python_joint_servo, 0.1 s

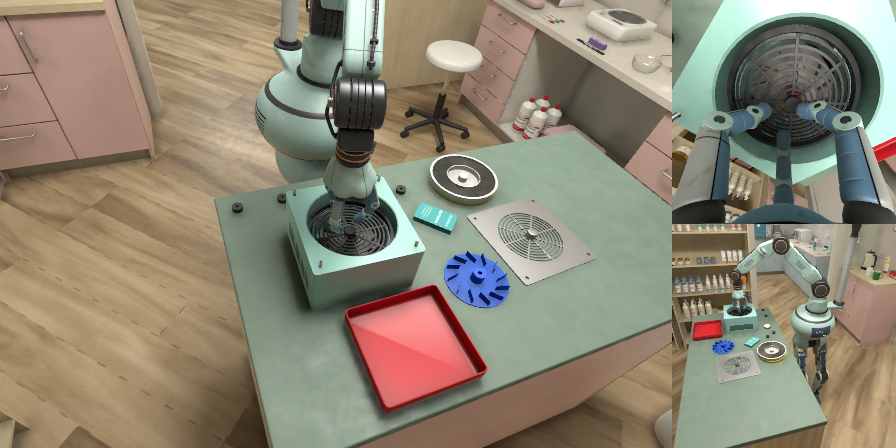R joints 107 41 90 6 51 -35, -168 -532 988, 0 0 -100, 25 -97 0, 34, tips 0 -25 147, 22 12 147, -22 12 147. Torso joints 318. Base. Camera -414 -1019 1560, 29 61 -74, 93 -35 7
arm.servo_j([1.874, 0.709, 1.579, 0.097, 0.882, -0.618])
arm.gripper.move(0.034)
arm.move_thumb(0.000, -0.025, 0.147)
arm.move_index(0.022, 0.012, 0.147)
arm.move_middle(-0.022, 0.012, 0.147)
torso.move(0.318)
base.move(0.000, 0.000, 0.000)

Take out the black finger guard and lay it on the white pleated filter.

arm.servo_j([1.871, 0.709, 1.587, 0.095, 0.870, -0.614])
arm.move_middle(-0.022, 0.013, 0.146)
base.move(0.000, 0.000, 0.001)
